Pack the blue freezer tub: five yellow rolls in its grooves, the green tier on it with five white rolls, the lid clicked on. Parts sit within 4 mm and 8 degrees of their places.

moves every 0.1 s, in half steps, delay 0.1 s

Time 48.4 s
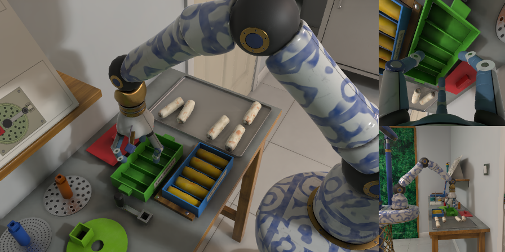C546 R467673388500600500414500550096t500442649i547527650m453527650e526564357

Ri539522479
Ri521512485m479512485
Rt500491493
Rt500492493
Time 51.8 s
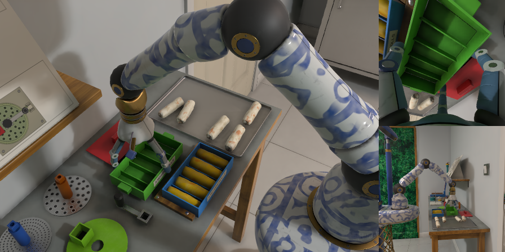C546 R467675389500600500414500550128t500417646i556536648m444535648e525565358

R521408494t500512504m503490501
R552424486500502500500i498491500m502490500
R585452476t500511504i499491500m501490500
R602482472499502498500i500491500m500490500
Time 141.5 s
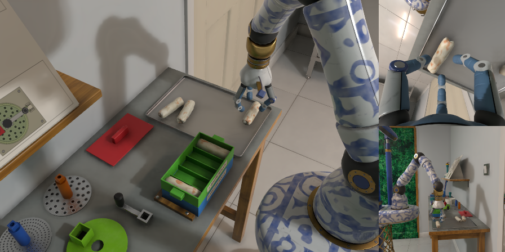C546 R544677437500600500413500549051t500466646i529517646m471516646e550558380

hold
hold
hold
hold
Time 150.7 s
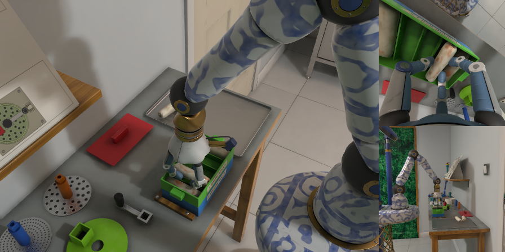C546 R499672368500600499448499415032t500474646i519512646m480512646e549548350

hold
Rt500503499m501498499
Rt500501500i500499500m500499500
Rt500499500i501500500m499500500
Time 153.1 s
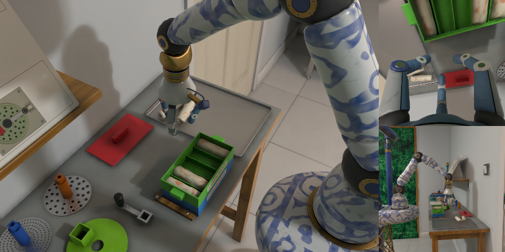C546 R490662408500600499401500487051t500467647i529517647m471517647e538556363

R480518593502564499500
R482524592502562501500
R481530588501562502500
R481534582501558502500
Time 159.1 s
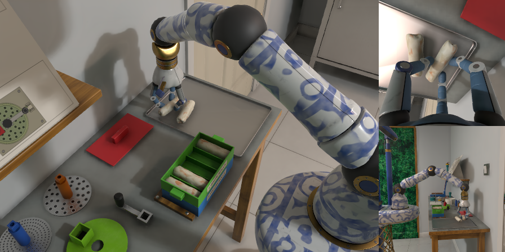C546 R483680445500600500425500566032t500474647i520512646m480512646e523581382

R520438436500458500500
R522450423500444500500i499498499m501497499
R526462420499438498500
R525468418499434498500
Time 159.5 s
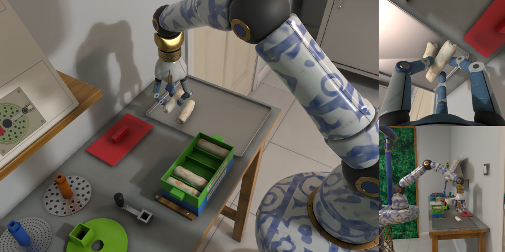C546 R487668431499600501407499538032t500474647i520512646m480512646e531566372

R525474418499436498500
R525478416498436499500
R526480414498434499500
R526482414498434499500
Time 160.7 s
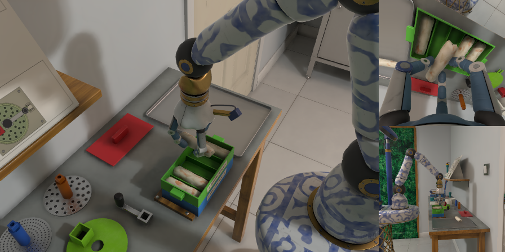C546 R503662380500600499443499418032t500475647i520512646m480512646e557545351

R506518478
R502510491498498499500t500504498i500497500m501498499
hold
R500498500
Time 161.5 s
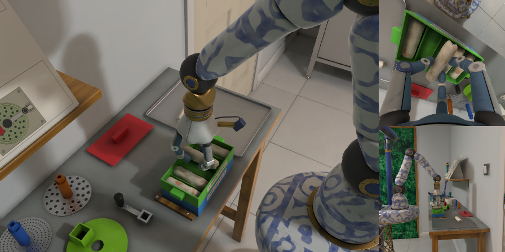C546 R504664375500600499448499415032t500475646i520512646m480512646e556545351

hold
hold
hold
hold
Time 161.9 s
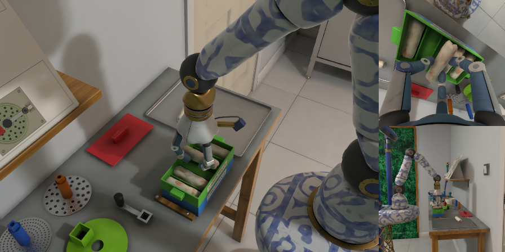C546 R504664375500600499448499415032t500475646i520512646m480512646e556545351

hold
hold
hold
hold
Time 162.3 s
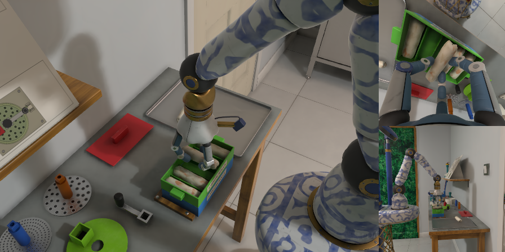C546 R504664375500600499448499415032t500475646i520512646m480512646e556545351

hold
hold
hold
hold
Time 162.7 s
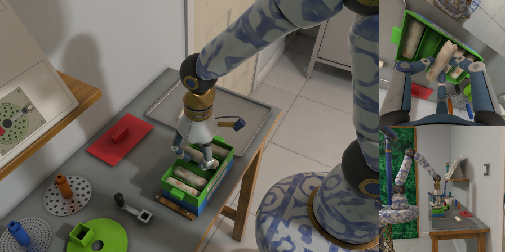C546 R504664376500600499448499415032t500475646i520512646m480512646e556545351

hold
R500516500
R500534500e474508503
R500536500
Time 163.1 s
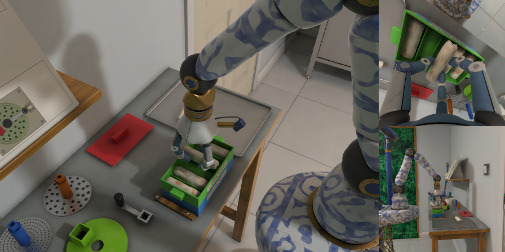C546 R504666375500600499448499415032t500475646i520512646m480512646e555546352

R500526500
R502514499
hold
R500500500
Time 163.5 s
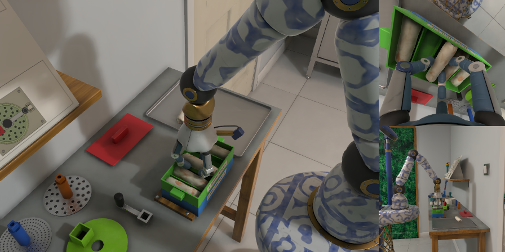C546 R504672375500600499448499415032t500475646i520512646m480512646e551547352

hold
hold
hold
hold
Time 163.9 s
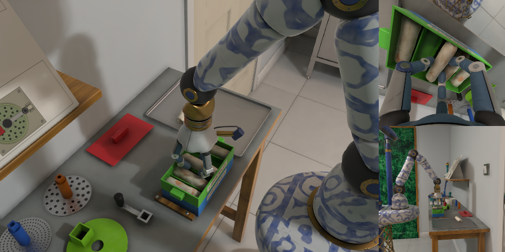C546 R504672375500600499448499415032t500475646i520512646m480512646e551547352

hold
hold
hold
hold
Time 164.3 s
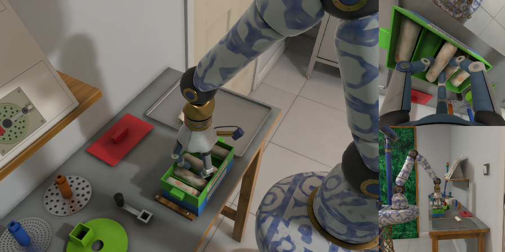C546 R504672375500600499448499415032t500475646i520512646m480512646e551547352

hold
Rt500502500i500499500m500499500
Rt500499500i501500500m499500500
Ri501501500m499501500
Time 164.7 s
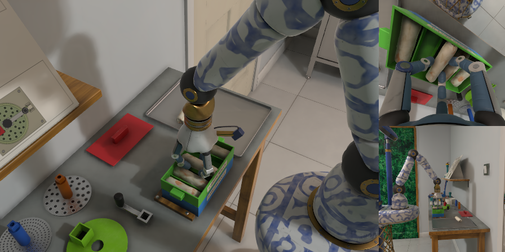C546 R504672375500600499448499415032t500474647i520512646m480512646e551547352

Rt500498500i502501500m498501500
Rt500498500i502501500m497501500
Rt500497500i503502500m497502500
Rt500495499i507504500m494503500
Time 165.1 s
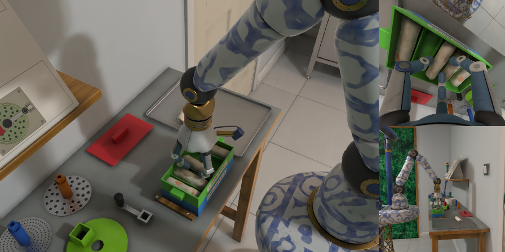C546 R504672375500600499448499415037t500472647i522513646m478513646e551547352

Rm494503500
Rt500497500m495503501
hold
R499484502i502501501
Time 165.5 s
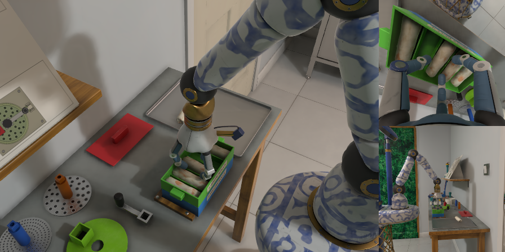C546 R504672375500600499448499415049t500467646i528516646m472516646e551547352

R498458507500502500500
R497446534500516500500
R491454571500538500500
R485472595500554500500
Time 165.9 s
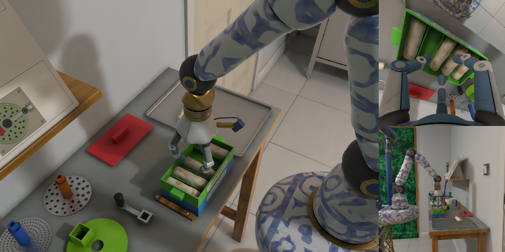C546 R503663380500600499441499419051t500467647i529517647m471517647e555546352

R484488606502564499500
R484500608502568499500
R484506606502568499500
R486514606502566499500
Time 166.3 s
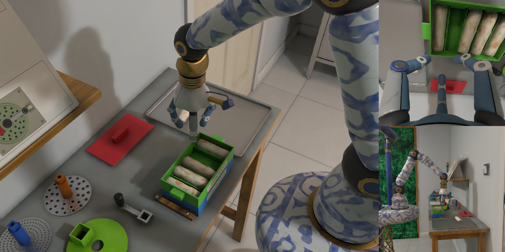C546 R499661403500600499410499456051t500467647i529517647m471517647e546551361

R486520606502568501500
R485528602502566501500
R486534597502564501500
R486540585502558501500
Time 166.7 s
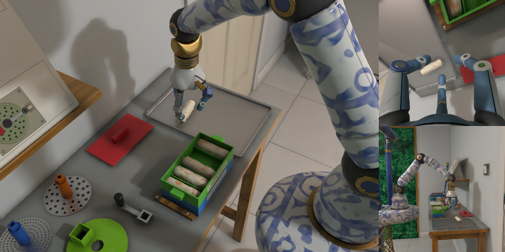C546 R496665422500600499400500498051t500467647i529517647m471517647e538559369

R488544570501550502500
R491544550502536501500
R495540533502520499500e474536520
R498526515500508500500e484522509
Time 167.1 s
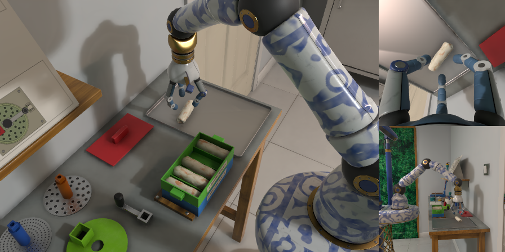C546 R494675438500600499407500536051t500467647i529517647m471517647e529572379

R499512504501502502500
hold
R500498500
hold
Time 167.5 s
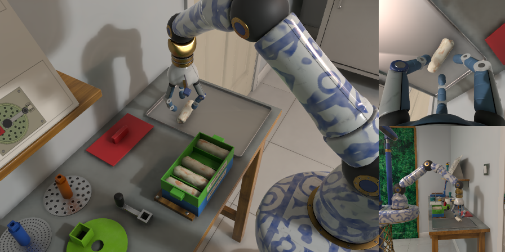C546 R493678440500600499407500538051t500467647i529517647m471517647e528573380

hold
hold
hold
hold
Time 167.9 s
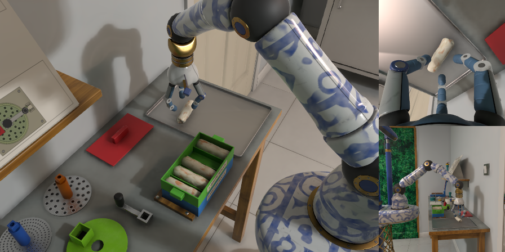C546 R493677440500600500407500537051t500467647i529517647m471517647e528573380

hold
hold
hold
hold
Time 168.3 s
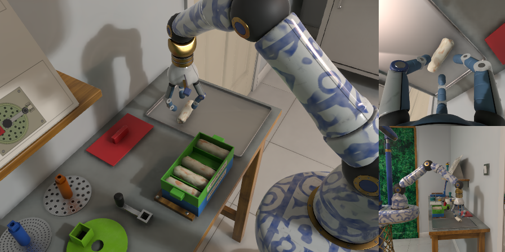C546 R493677440500600500407500537051t500467647i529517647m471517647e528573380

hold
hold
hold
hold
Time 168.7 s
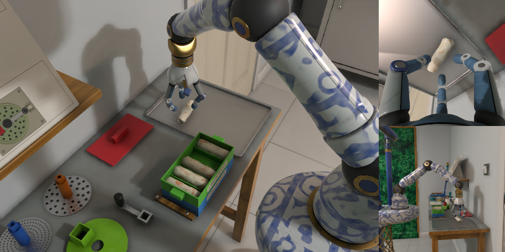C546 R493677440500600500407500537051t500467647i529517647m471517647e528573380

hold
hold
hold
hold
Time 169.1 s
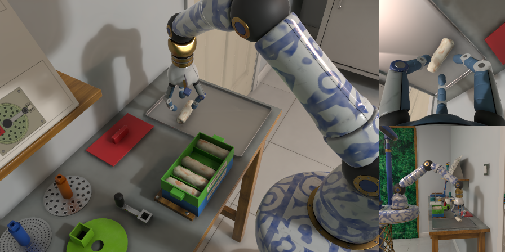C546 R493677440500600500407500537051t500467647i529517647m471517647e528573380

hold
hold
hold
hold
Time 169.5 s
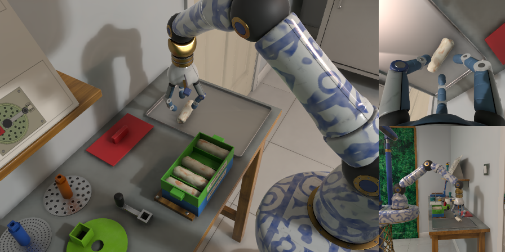C546 R493677440500600500407500537051t500467647i529517647m471517647e528573380

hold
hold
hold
R500516500
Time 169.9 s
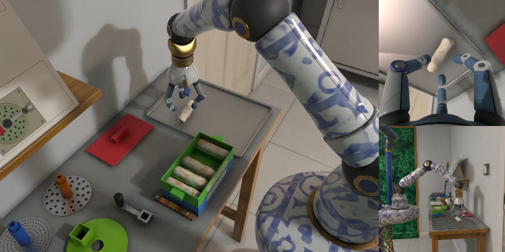C546 R493677440500600500407500537051t500467647i529517647m471517647e528573380

R502532499
R502536499
R500530500
R500518500
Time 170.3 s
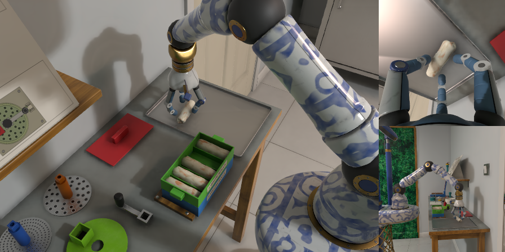C546 R494684440500600499407500537051t500467647i529517647m471517647e527576382

hold
hold
hold
hold
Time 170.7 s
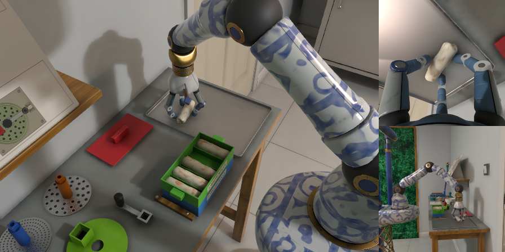C546 R494685440500600500407500537051t500467647i529517647m471517647e527576382

Rt500502500i498499500m502499500
Rt500507500i493496500m507496500
Rt500509500i492495500m508495500
Rt500504499i494497498m505497498
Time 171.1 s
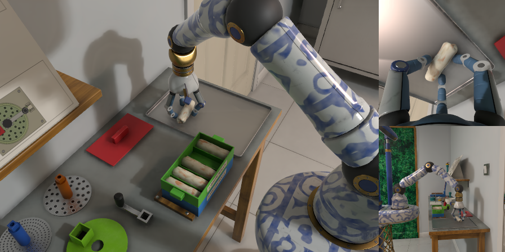C546 R494685440500600500407500537047t500469647i528516647m473516647e527576382

Rt500503499i495497498m504497498
Rt500505498i495496498m505497498
Ri497497500m503497500
R500498500
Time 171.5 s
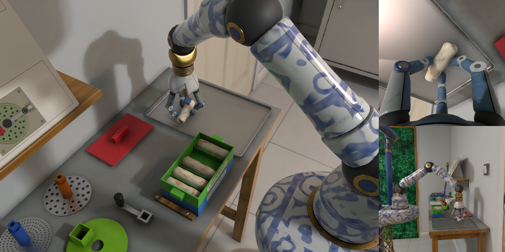C546 R494685440500600500407500537036t500473646i521513646m479513646e527576382

R500496500t500504499i497498499m503497499
R500474500
R501448498
R507426479500484500500
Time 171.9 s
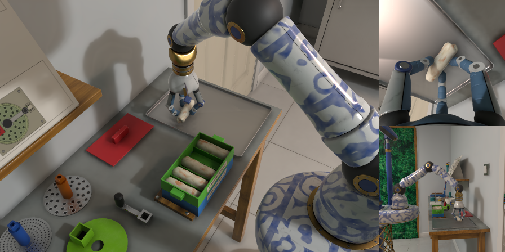C546 R493683440500600500407500537033t500474646i520513646m480512646e527575381

R512418455500464500500
R516426431499446498500
R521440417499436498500t500504499i500497499m501498499
R523456411499432498500
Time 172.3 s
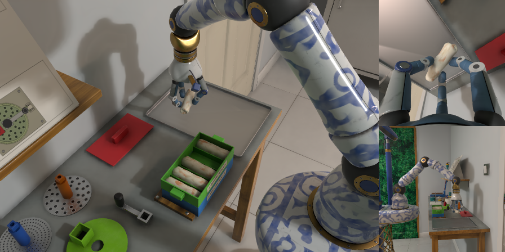C546 R496666429500600500400500509032t500474646i519513646m481512646e538559370

R524468408498430499500
R523476404498430499500
R525482402498430499500
R524490400499430498500
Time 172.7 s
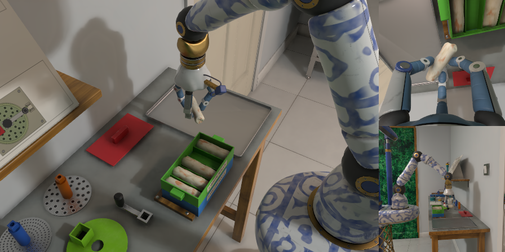C546 R501659409499600500409499459032t500474646i520512645m481512645e550549360

R525498402499432498500
R522510413498440499500
R517518427498450499500
R514524444498466501500
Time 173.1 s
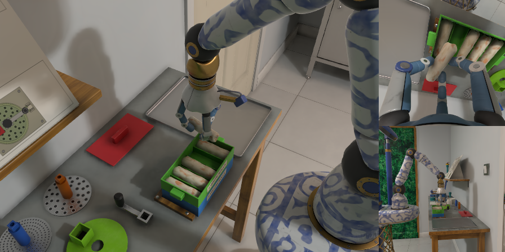C546 R506659392500600500433500425032t500474646i520512645m481512645e557546354

R510526462498482501500
R505520480498492501500
hold
hold
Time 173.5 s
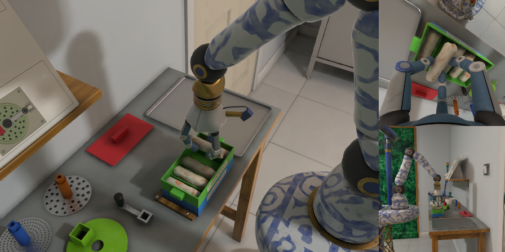C546 R508665383499600499448499415032t500474646i520512645m481512645e558545353

hold
hold
Ri499499500m500498500
hold
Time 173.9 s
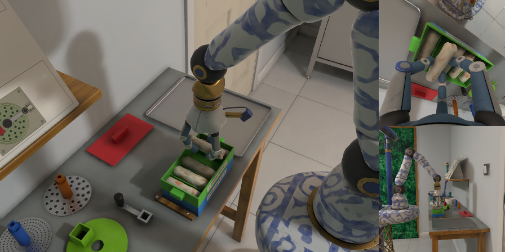C546 R508665383499600499447499415032t500474646i520512645m481512645e558545353

hold
Rt500503499i498498499m502498499
hold
hold
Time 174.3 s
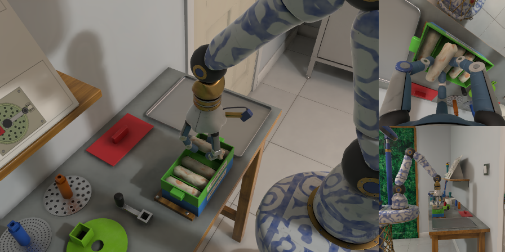C546 R508665383499600499447499415032t500475646i519512646m481512646e558545353

hold
hold
hold
hold
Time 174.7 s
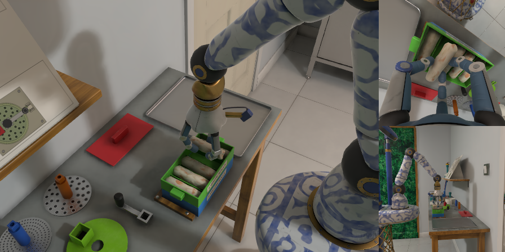C546 R508665383499600499447499415031t500475646i519512645m481512645e558545353

hold
hold
hold
R502516499
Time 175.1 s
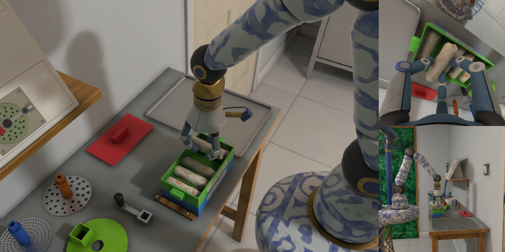C546 R508665383499600499447499415031t500475646i519512645m481512645e558545353

R502530499
R500532500
R500522500
R500512500
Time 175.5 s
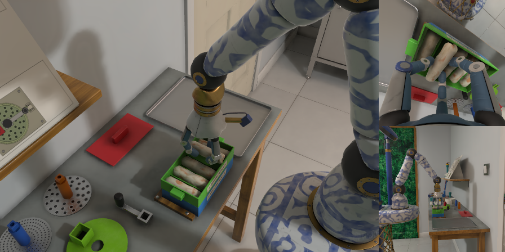C546 R508670383500600499447499415031t500475646i519512645m481512645e554547355

R500504500
hold
hold
hold
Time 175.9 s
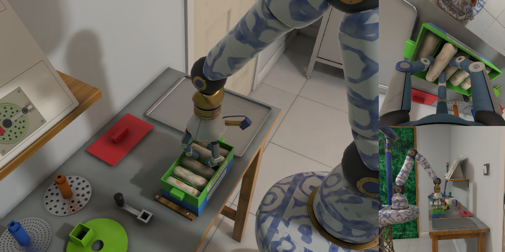C546 R508671383499600499447499415031t500475646i519512645m481512645e553547355

hold
hold
Ri500498500m501498500
hold
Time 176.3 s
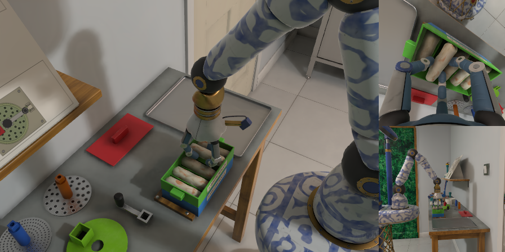C546 R508671383499600499447499415031t500475646i519512645m481512645e553547355

hold
Ri498498499
hold
Rt500501500i499499500m501499500
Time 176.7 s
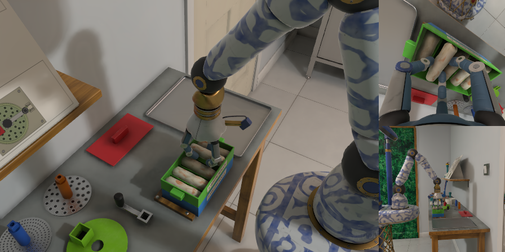C546 R508671383499600499447499415032t500475646i520512646m481512646e553547355

Rt500499500i501500500m500501500
Rm499501500
Rt500498500i502501500m498501500
Rt500498500i503501500m497501500
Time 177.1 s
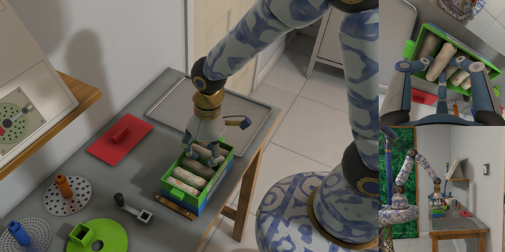C546 R508671383499600499447499415034t500473647i520513646m480513646e553547355

Rt500497500i504502500m496501500
Rt500495499i507503500m493503500
Rt500496500
Rt500497500i505502501m495502501
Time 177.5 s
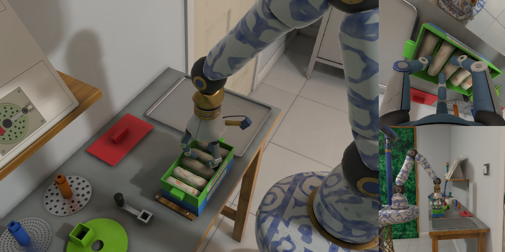C546 R508671383499600499447499415044t500469646i525515646m475515646e553547355

hold
R496484501t500497500m498501500
R491462505499502498500
R471452516500516500500t500499500
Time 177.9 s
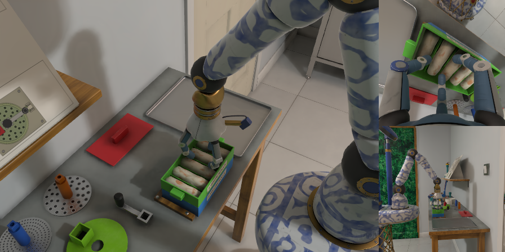C546 R508669383499600499447499415050t500466646i529516647m472516647e555546354

R444458530500536500500
R422472540500554500500t500501500
R416486542500562500500e436528509
R414494543500564500500
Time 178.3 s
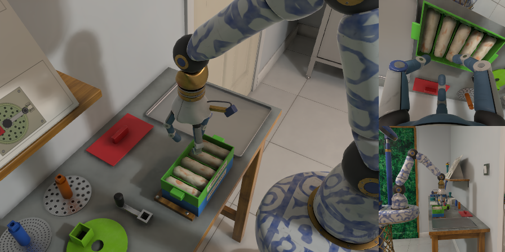C546 R495661390500600499425499434051t500466646i529516647m471517646e547549356

R414500543502564499500
R415506544502566501500
R417510544502566501500
R416516542501564502500
